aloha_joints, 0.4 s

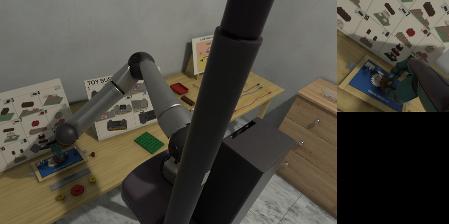R joints 13 80 54 102 50 -58 -69, 538 219 815, -1 0 -100, 100 -1 -1, 25, tips 15 27 124, 23 67 125, 6 67 125, -10 40 66, -21 39 59. Torso joints 756. Base. Camera -186 386 1621, 53 -59 -61, -65 -74 14
[0.220, 1.388, 0.942, 1.775, 0.869, -1.010, -1.205, 0.26, 0.015, 0.027, 0.124, 0.023, 0.067, 0.125, 0.006, 0.067, 0.125, -0.010, 0.040, 0.066, -0.021, 0.039, 0.059, 0.756, 0.000, 0.000, 0.000]

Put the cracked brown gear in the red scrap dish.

[0.216, 1.413, 0.932, 1.767, 0.835, -1.016, -1.189, 0.26, 0.015, 0.026, 0.124, 0.023, 0.067, 0.125, 0.006, 0.067, 0.125, -0.010, 0.040, 0.066, -0.021, 0.039, 0.060, 0.754, 0.000, 0.000, 0.000]
